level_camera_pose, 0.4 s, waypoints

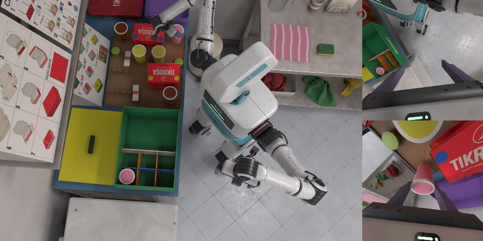R 22 1705 1057, 39 85 35, -66 0 75, 78. L 244 1341 168, 0 100 0, 92 0 -39, 128. Base. Camera 1836, 3 96 29, 100 -3 0
R505926514539585535434500575078 L561835292500600500592500461128 B500500500

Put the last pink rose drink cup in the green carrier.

R501899512537585537429500571072
